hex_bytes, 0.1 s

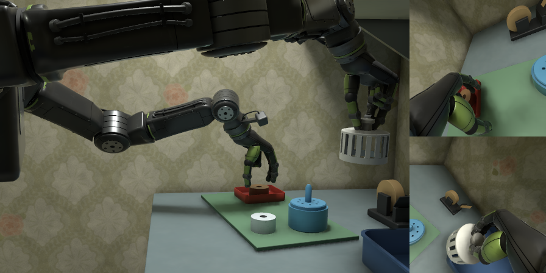R 306 80 817, 1 100 -2, 90 0 44, 15, tips 16 31 124, 24 60 124, 6 62 125, -10 43 56, -22 42 51. L 143 255 1090, 1 100 -1, -77 0 -64, 70, tips 15 -4 125, 24 -89 126, 6 -90 126, -10 -40 66, -21 -39 59. Base. Camera 344, 0 13 99, 100 0 0

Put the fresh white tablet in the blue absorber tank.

800800800800800800FEE8008008008008008008008008008008008008008008008C08CE80681380E79D449800800800800800800800800800800800800800800800800800800
